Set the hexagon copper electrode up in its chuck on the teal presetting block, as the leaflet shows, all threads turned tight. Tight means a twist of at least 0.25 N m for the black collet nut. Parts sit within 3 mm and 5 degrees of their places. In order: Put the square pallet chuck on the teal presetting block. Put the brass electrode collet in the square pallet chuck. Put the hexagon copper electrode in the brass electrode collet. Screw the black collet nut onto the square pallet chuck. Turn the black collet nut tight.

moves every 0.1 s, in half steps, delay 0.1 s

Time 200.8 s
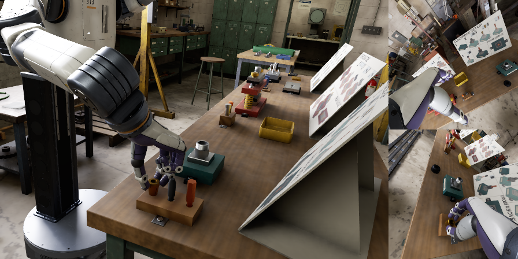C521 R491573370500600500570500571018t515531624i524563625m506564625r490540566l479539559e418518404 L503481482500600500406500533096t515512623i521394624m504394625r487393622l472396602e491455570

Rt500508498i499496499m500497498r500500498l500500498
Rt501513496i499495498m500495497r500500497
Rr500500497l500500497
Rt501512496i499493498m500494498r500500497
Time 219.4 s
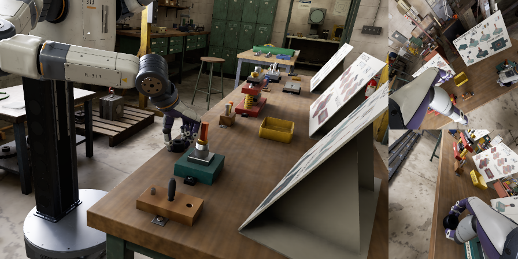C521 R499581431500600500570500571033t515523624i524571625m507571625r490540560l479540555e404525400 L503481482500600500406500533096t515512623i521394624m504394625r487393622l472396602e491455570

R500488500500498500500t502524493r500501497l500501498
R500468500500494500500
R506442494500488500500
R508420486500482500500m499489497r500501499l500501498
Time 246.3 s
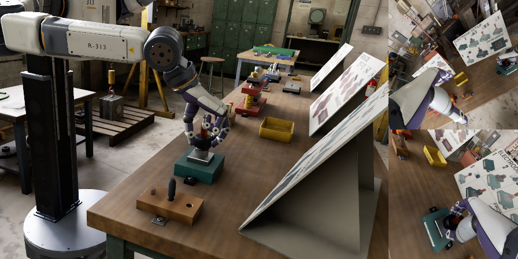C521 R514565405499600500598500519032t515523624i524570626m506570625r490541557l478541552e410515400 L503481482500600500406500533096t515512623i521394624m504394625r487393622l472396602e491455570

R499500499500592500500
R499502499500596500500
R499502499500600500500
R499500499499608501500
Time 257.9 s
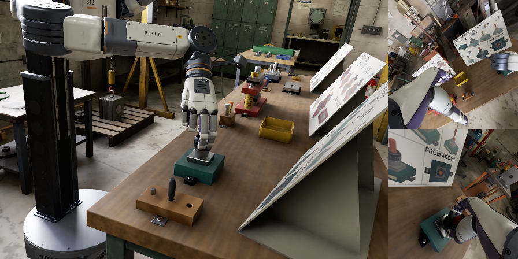C521 R514566406500600500506500400032t516524624i524571625m506572625r490543556l478542551e429514409 L504481482500600500406500533096t515512623i521394624m504394625r487393622l472396602e491455570

R499500496500548500500t501518495i498491498m500492498
R497500497500526500500t500506499i499498500m500498500
Rt500499500i500502500m500502500
R497500497t500497500i500504500m500504500
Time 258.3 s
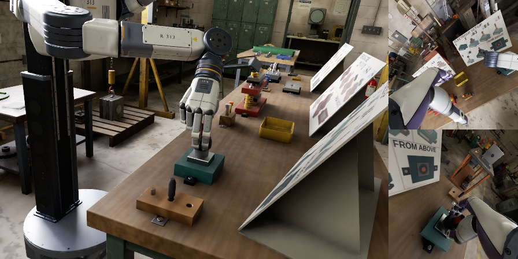C521 R514566406501600500478500402034t515522625i524571625m506572625r490543556l478542551e437515415 L504481482500600500406500533096t515512623i521394624m504394625r487393622l472396602e491455570

Rt500495500i500506500m500506500r500500501
R499502499501498501500t500495499r500497503l500500503
R500502500501494501500t500496499m500502500r500498506l501498505
R501502501500482500500t500498500l501497505
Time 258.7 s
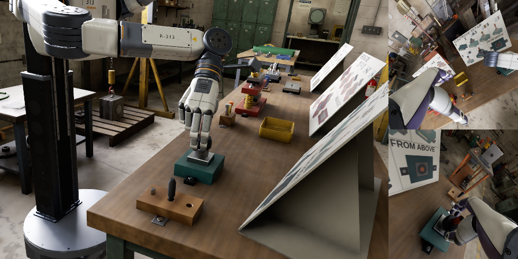C521 R513566405500600500478500402046t515516624i524577625m506577625r490541558l478542552e437515415 L503481482500600500406500533096t515512623i521394624m504394625r487393622l472396602e491455570

R501500501500468500500t499500500r500500503l501498504e476490479
R500500500500446500500t500501500r500500502l500500502
R500498500500426500500t500501500r500500502l500500502
R499500499500406500500r500500502l500500502
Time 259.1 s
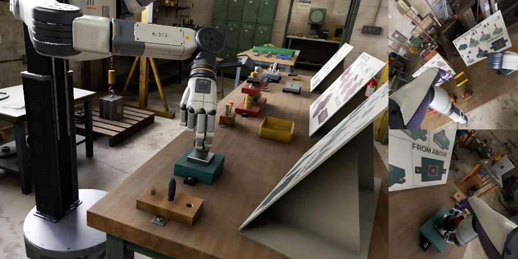C521 R514566405500600500504500400047t515516624i524577625m506577625r490540563l479540557e433514411 L503481482500600500406500533096t515512623i521394624m504394625r487393622l472396602e491455570

R499500499501396499500r500500502e418492452
R499500499503392500500r500500502
R499500501501390499500r500500502l500500501
R499500501501390499500e433488472
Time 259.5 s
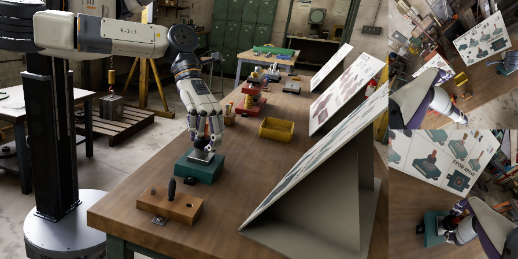C521 R513566405499600500566501425046t515516624i524577625m506577625r490540565l478539559e418513403 L503481482500600500406500533096t515512623i521394624m504394625r487393622l472396602e491455570

R500500500501394499500
R501498499501402499500e467486488
R501498499501410499500
R503498497501412499500
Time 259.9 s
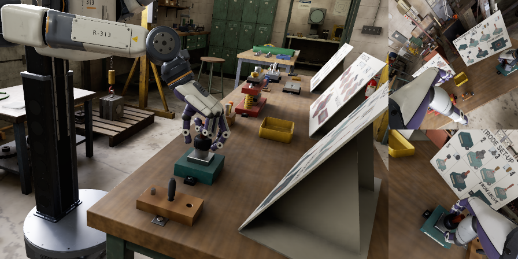C521 R513566406499600500599501484046t515516624i524577625m506577625r490540566l478539560e408511399 L503481482500600500406500533096t515512623i521394624m504394625r487393622l472396602e491455570

R503498500501414499500
R503500500501414499500
R501500499501408499500
R500500500501402499500
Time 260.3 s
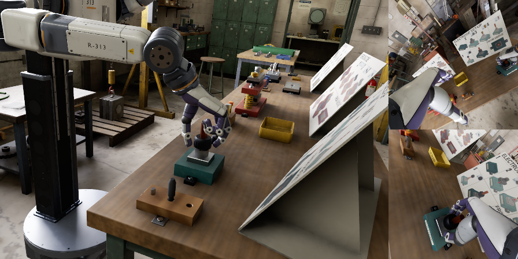C521 R513566405499600500592501539046t515516624i524577625m506577625r490540566l478539560e410513400 L503481482500600500406500533096t515512623i521394624m504394625r487393622l472396602e491455570

R501500501501402499500
R501500501500408500500t500502500i500497500m500498500
R501500501500424500500t500510500i500495500m500490500
R500500500500444500500
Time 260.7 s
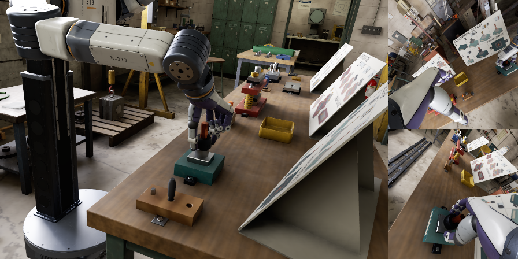C521 R513566405500600500552500585044t515517624i524576625m506576625r490540566l478539560e425516407 L503481482500600500406500533096t515512623i521394624m504394625r487393622l472396602e491455570

R499500499499466501500t500504500i500495500m500495500
R499500499t500498500i500495500m500502500
Rt500506499i499497500m500496499
Rt501517496i499493498m500491497r500500497l501500498
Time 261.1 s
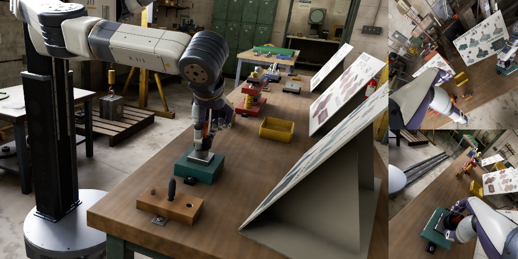C521 R514566406500600500533500594037t515520625i524572626m506572626r490540566l478539560e436514414 L503481482500600500406500533096t515512623i521394624m504394625r487393622l472396602e491455570

Rt501520495i499492498m500489497
R499500499500504500500t502521494i499490497m500488496r500500497l501500497
R499500499500516500500r500500497e474498481
R499500499500534500500t502516496i499492498m500490497r500500497l501500498
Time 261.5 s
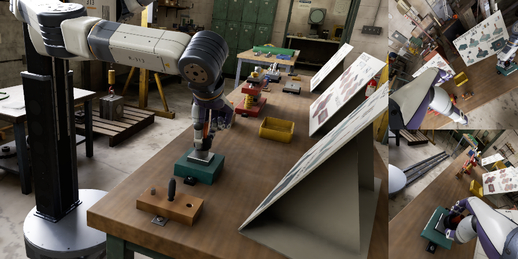C521 R514566405500600500535500594033t515523624i524572625m506571625r490540563l479539557e436514414 L503481482500600500406500533096t515512623i521394624m504394625r487393622l472396602e491455570

R499500499500558500500t502518495i498491498m499489496r500500497l501500498
R499500499500568500500t502521495i498489498m499487496r500500497l500500498
R499500499500562500500t503524493i498488497m499486495l500500498
R500500500500548497500r500501497l500500498e450492471
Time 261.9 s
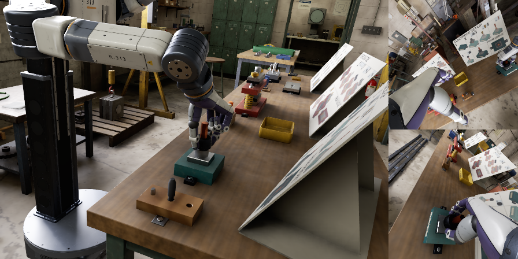C521 R513566405499600500566500575033t515524624i524572625m506571625r490540560l479540554e424515406 L503481482500600500406500533096t515512623i521394624m504394625r487393622l472396602e491455570

R500500500500538497500l500501498
R499500499500536500500l500501498
R499500499500534500500t502519495i499490498m500489497r500501499
R500500500500538500500l500501499
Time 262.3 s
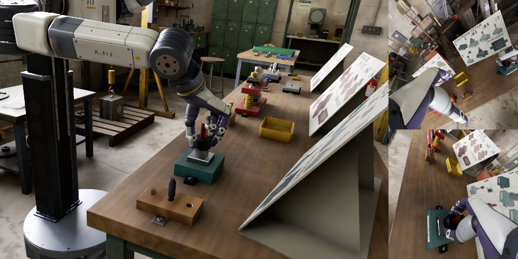C521 R513566405500600500583500556033t515524624i524572625m506571625r490541557l479540552e416514402 L503481482500600500406500533096t515512623i521394624m504394625r487393622l472396602e491455570

R499500499500552500500t502521494i499489498m500488496r499501499l500501499
R499500499500570500500t501520495r499501499
R499500499500582500500t501517496i499491498m500490497
R499500499500586500500t501520495i498489498m500488497r500501499
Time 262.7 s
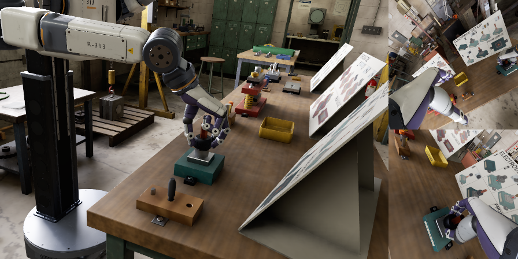C521 R513566405500600500598500521033t515524624i524572625m506571625r490542556l478542551e410512400 L503481482500600500406500533096t515512623i521394624m504394625r487393622l472396602e491455570

R499500499500586500500t502523493i498488497m500487495
R500502500500590500500t502524493
R501502499500596500500m499486495r500501500
R501500499500602500500
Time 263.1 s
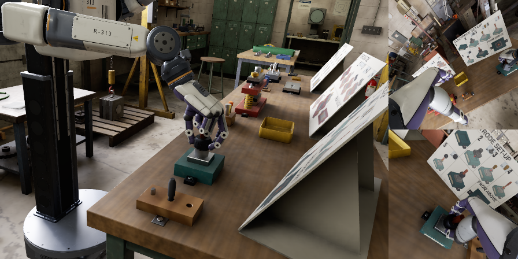C521 R513566406500600500594500465033t515524624i524572625m506571625r490543556l478542551e408510399 L503481482500600500406500533096t515512623i521394624m504394625r487393622l472396602e491455570

R500500497500608500500t501520495i499490498m499489497
R500500497499612501500t500518495i499491498m500490497
R500500497499612501500e584504542
R500500497499606501500t501521494i498490498m500490497
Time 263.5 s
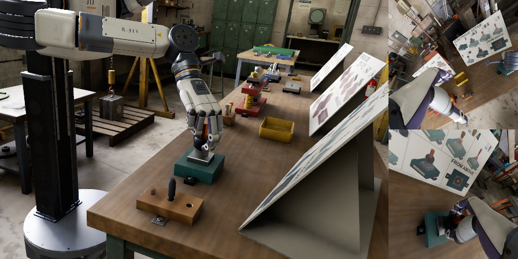C521 R513566406500600501548500412033t516523624i524571625m506570625r490543556l478542551e419512403 L503481482500600500406500533096t515512623i521394624m504394625r487393622l472396602e491455570

R500500497499596501500t501524493i498489498m500489496
R499500499499580501500t502526493m500488496
R499500499500560500500
R499500499500538500500t501513497i499495499m500494498
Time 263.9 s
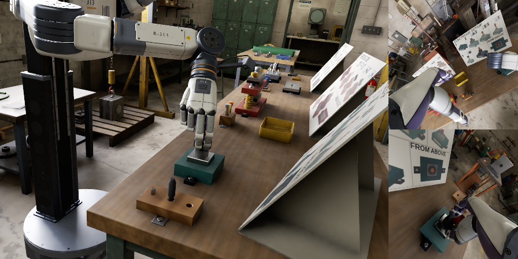C521 R514566406500600500490500401033t515522624i524570625m506570625r490543556l478542551e433513412 L504481482500600500406500533096t515512623i521394624m504394625r487393622l472396602e491455570

Rt501500500i500500499m499500500
R499500499500496500500t500498500i500502500m500502500
R499500499500478500500t500497500i500505500m500505500
R499502499501458501500t500496500i500507501m500507500r500499502l500499501e467490474
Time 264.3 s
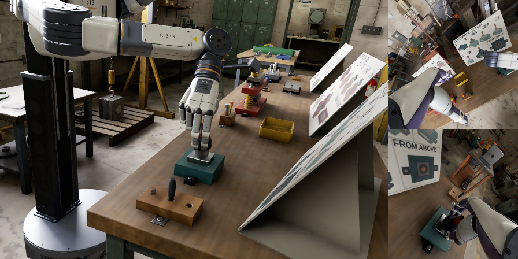C521 R513566405500600500481500402037t515519624i524572625m506571625r490543556l478542551e437514414 L503481482500600500406500533096t515512623i521394624m504394625r487393622l472396602e491455570

R499502499501438501500t500496500i500505500r500500504l501497503
R500500500500418500500i500502500m500503500r500499505l501498505
R500500500500402500500t500499500r500497505
R500500500501392499500r500497504l500500502e416488452
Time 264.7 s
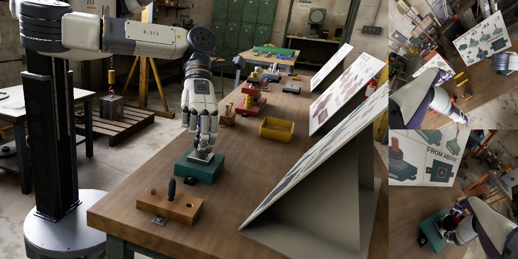C521 R513566405500600500524500403047t515516624i524577625m506577625r490542560l479539555e429512408 L503481482500600500406500533096t515512623i521394624m504394625r487393622l472396602e491455570

R500500500501388499500t500501500r500498503l500500502
R499498501501390499500r500500502
R499500501501388499500r500500502e440492476
R500498500501394499500r500500502l500500502
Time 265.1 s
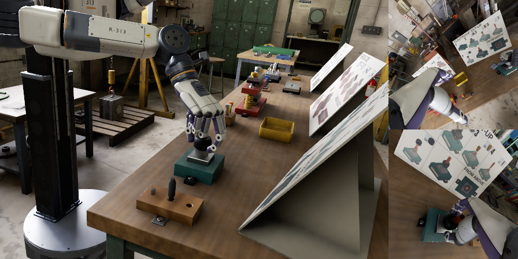C521 R513566405499600500583501444046t515516624i524577625m506577625r490540564l478539557e413511401 L503481482500600500406500533096t515512623i521394624m504394625r487393622l472396602e491455570

R501498499501402499500r500500502e473490491
R503498500501410499500
R503498500501414499500l501500501
R503498500503414497500
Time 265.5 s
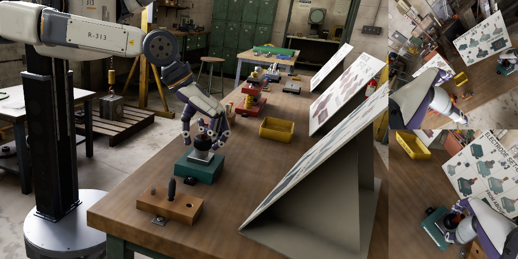C521 R513566405499600499600501505046t515516624i524577625m506577625r490540566l478539559e408509399 L503481482500600500406500533096t515512623i521394624m504394625r487393622l472396602e491455570

R501500499501412499500
R501500499500402500500
R501500501500396500500
R501502501501402499500
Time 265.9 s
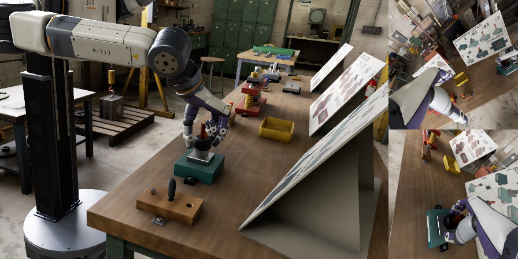C521 R513566405500600499579501561046t515516624i524577625m506577625r490540566l479539559e415513401 L503481482500600500406500533096t515512623i521394624m504394625r487393622l472396602e491455570

R501502501500416500500t500505500i500495500m500495500
R500500500500436500500
R499498501499456501500t500505500i500495500m500495500
R499498499499478501500t500504500i500495500m500495500
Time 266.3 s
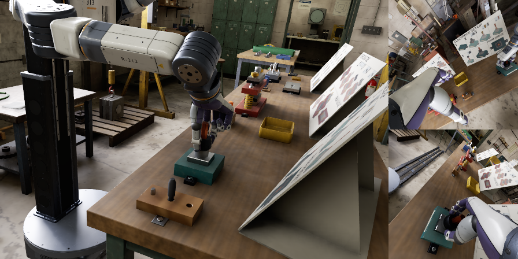C521 R514566405501600501539499592038t515520624i524573625m506573625r490540566l479539559e432515411 L503481482500600500406500533096t515512623i521394624m504394625r487393622l472396602e491455570

Rt500501500i500495500m501500500
Rt500507499i500497499m500497499r500500499
Rt501516496i499493498m500493497r500500497l500500498
Rt502525493i498488497m499487496
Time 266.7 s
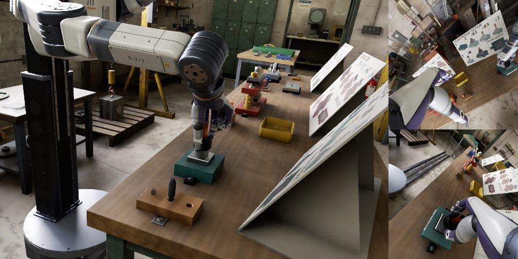C521 R514566405500600500534500594035t516522625i524572625m506572625r490540566l479539559e436514414 L503481482500600500406500533096t515512623i521394624m504394625r487393622l472396602e491455570

R499500499500510500500t503532489i498483496m499483494r500500497l501500497
R500500500500524500500t502532489i498482495r500500497
R500500500500544500500t502533488i498481495m500482494r500500497l501501497
R499500499500562500500r500500497e426500450
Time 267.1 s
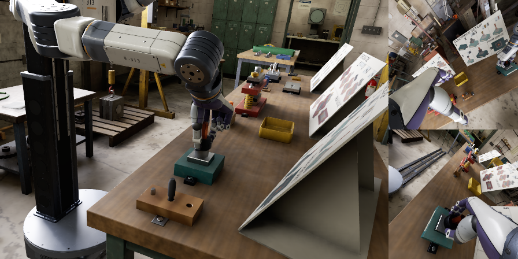C521 R513566405500600500543500590032t515524624i524570625m506571625r490540562l479539556e433515412 L503481482500600500406500533096t515512623i521394624m504394625r487393622l472396602e491455570

R500500497500578500500r500500497l500500498
R500500497500590500500m499482493r500500497l500500498
R500500497500592500500
R500500497500584497500
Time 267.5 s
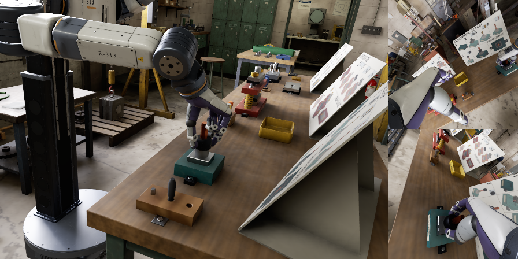C521 R513566406499600500582501557032t515524624i525570625m507571625r491540559l479540553e418514403 L503481482500600500406500533096t515512623i521394624m504394625r487393622l472396602e491455570

R500500497500570497500t504534487r500501499l500501499
R500500497499560499500
R500500497500550500500e487482493
R500500497500542500500t505533487r499501499l500501499
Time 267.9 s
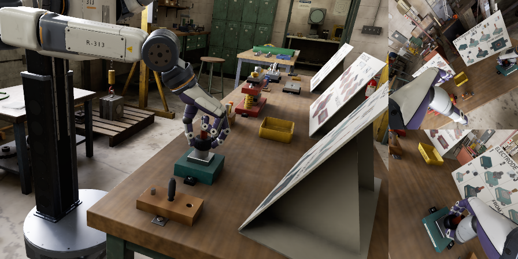C521 R514566406500600500599500515032t515524624i525570625m506571625r491540558l479541552e409512399 L503481482500600500406500533096t515512623i521394624m504394625r487393622l472396602e491455570

R500500497500538500500
R500500497500536500500
R500500497500536500500r500502499
R500500497500538500500
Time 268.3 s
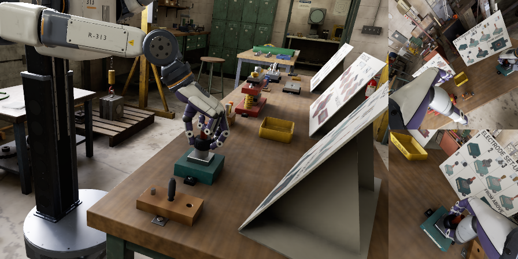C521 R514566406500600500600500490032t516524624i525570625m506571625r490541557l478542551e407510399 L503481482500600500406500533096t515512623i521394624m504394625r487393622l472396602e491455570

R500500497499538501500
R500500497499538501500
R500500497500536500500
R500500497500536500500
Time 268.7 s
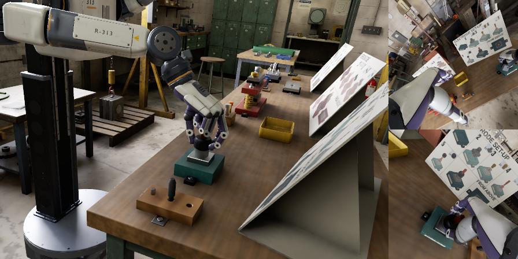C521 R514566406500600500594500466032t516524624i525570625m506571625r490543556l478542551e408510399 L503481482500600500406500533096t515512623i521394624m504394625r487393622l472396602e491455570

R499500496500538500500e513494504
R499500499499538501500
R500500497499538501500
R499500499499538501500
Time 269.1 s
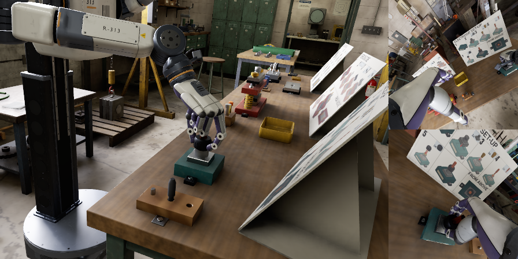C521 R514566406500600500583500445032t516524624i525570625m507571625r490543556l478542551e411509400 L503481482500600500406500533096t515512623i521394624m504394625r487393622l472396602e491455570

R499500496500538500500
R497500497501538501500
R497500497501538501500
R497502497499538501500
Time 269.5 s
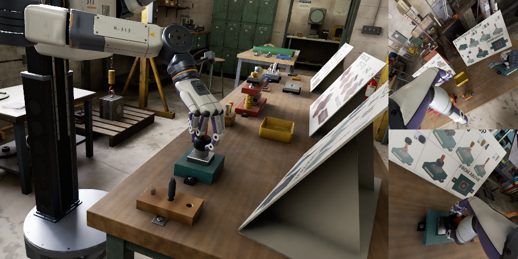C521 R514566406501600500568500426032t513524624i525569625m507571625r490543556l478542551e415510401 L503481482500600500406500533096t515512623i521394624m504394625r487393622l472396602e491455570

R497502497499530501500
R497502497499522501500t509534488
R496502496501516501500
R496502496501514501500t511534488m498481493
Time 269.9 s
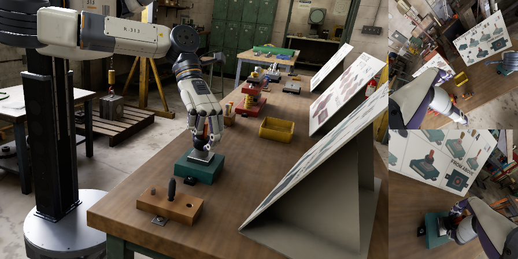C521 R514566406501600500554499416031t511524624i525568625m507572625r490543556l478542551e419511403 L504481482500600500406500533096t515512623i521394624m504394625r487393622l472396602e491455570

R496502496500514503500
R496502499499514501500t512535488i496484495e510492504
R497502497499514501500
R497502497500514500500
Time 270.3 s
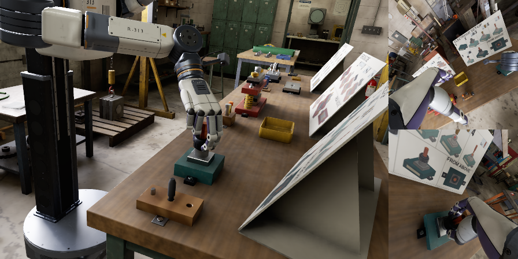C521 R514566406501600500547499412031t511524624i526568625m505571625r490543556l478542551e421510404 L503481482500600500406500533096t515512623i521394624m504394625r487393622l472396602e491455570

R497502497501516501500t513534487i496483494
R497502497501516501500
R497502497500514503500
R496502499499514501500
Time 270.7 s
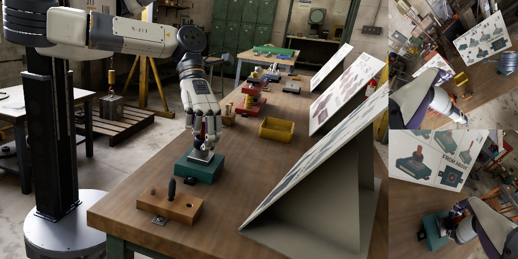C521 R514566406501600500539500408031t512523624i525568625m505570625r490543556l478542551e423510405 L503481482500600500406500533096t515512623i521394624m504394625r487393622l472396602e491455570

R500500500500500500500t514535487
hold
hold
hold
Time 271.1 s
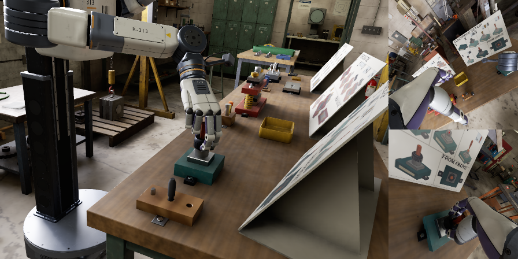C521 R514566406501600500539500408031t514523624i525568625m505570625r490543556l478542551e423510405 L503481482500600500406500533096t515512623i521394624m504394625r487393622l472396602e491455570

hold
Rt510529491i497486496m501487495
Rt504511498i498495499m500495499
Rt500499500i500501500m500501500
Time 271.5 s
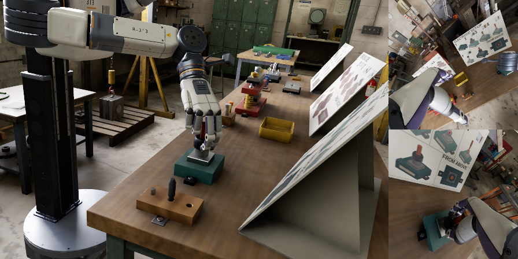C521 R514566406500600500540500408031t515523624i526568625m505570625r490543556l478542551e423510405 L503481482500600500406500533096t515512623i521394624m504394625r487393622l472396602e491455570

Rt500497500i500503500m499503500
Rt500496500i500505500m500505500
R500500500500500500500t501494500i499508500m500508500r500499504l500499503
R500500500i499506500m501504500
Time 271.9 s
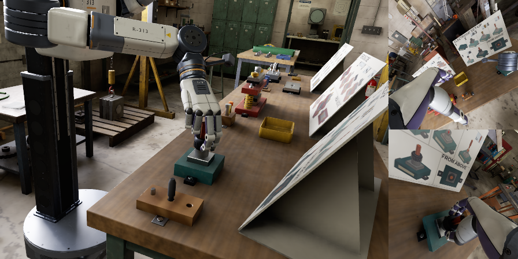C521 R514566405500600500539500408040t514518624i525573625m505574625r490543556l478542551e424510405 L503481482500600500406500533096t515512623i521394624m504394625r487393622l472396602e491455570

Rt501498500i499503500r500497504l500498506
R500498500t500497500i499504500m501503500r500499505
R500484500t500492500i499510500m501510500r500499505l500500503
R500464500r500500504l501500502
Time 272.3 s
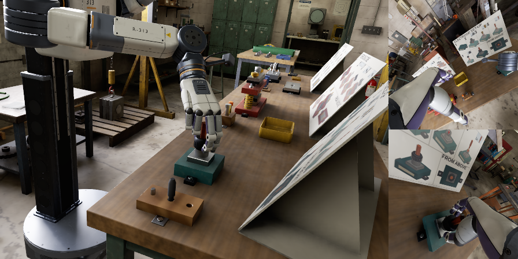C521 R514566405500600500539500408050t515514625i524579625m506579625r490540562l478539557e424510405 L503481482500600500406500533096t515512623i521394624m504394625r487393622l472396602e491455570

R500438500i500506500
R497422500m500502500r500500502
R494406494500492500500r500500501l500500501e487458490
R486402486500482500500
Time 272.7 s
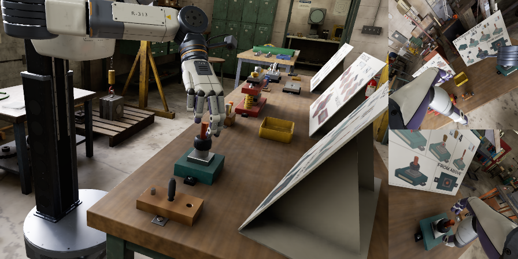C521 R514554405501600500539500408065t515507625i524587625m506587625r490540566l479539559e423507405 L503481482500600500406500533096t515512623i521394624m504394625r487393622l472396602e491455570

R468410469500474500500
R450426451501470501500
R440448442501470501500
R440464442500474500500
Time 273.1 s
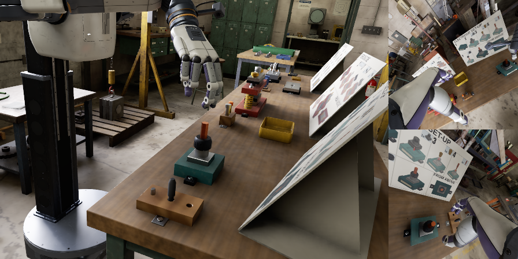C521 R507537399500600500554500416065t515507624i524587625m506587625r490540566l478539559e414500401 L503481482500600500406500533096t515512623i521394624m504394625r487393622l472396602e491455570

R450480451500480500500
R463488464500484500500
R480494481
R491498492500496500500
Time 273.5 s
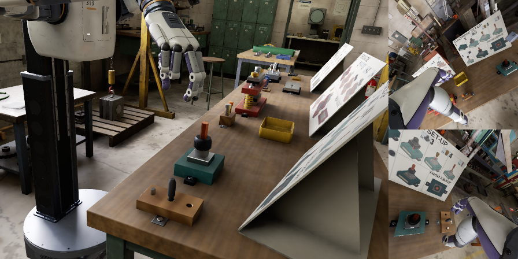C521 R498534390500600500565500424065t515507624i524587625m506587625r490540566l478539559e401500397 L503481482500600500406500533096t515512623i521394624m504394625r487393622l472396602e491455570

hold
hold
hold
hold
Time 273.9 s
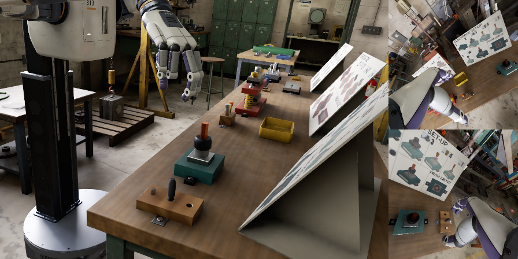C521 R497533390500600500566500425065t515507624i524587625m506587625r490540566l478539559e399500396 L503481482500600500406500533096t515512623i521394624m504394625r487393622l472396602e491455570

hold
hold
hold
hold
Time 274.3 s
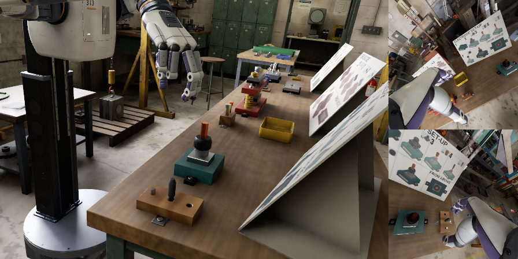C521 R497533390500600500566500425065t515507624i524587625m506587625r490540566l478539559e399500396 L503481482500600500406500533096t515512623i521394624m504394625r487393622l472396602e491455570

done
